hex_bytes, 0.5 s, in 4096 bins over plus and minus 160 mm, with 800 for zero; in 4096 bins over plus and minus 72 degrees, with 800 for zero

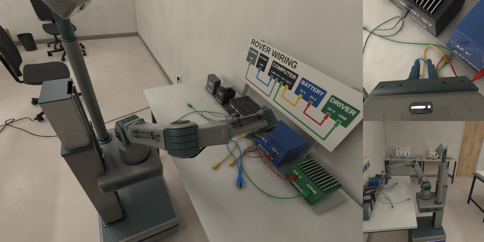R 336 644 630, 0 87 50, 92 20 -35, 19. Base. Camera 1540, 3 67 74, 100 -4 0

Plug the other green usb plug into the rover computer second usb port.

AE7340AA4953754684D45800800800
